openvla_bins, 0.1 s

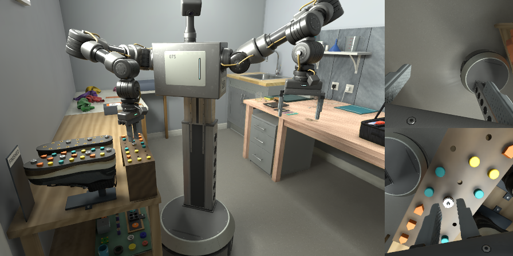R -250 41 990, 1 94 34, -44 31 -84, 24. L 376 -49 825, 1 94 34, -95 -10 31, 110. Base. Camera 569, -1 -94 -34

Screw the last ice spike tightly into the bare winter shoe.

128 132 130 128 128 128 56 128 128 128 128 128 128 255 128 128 128
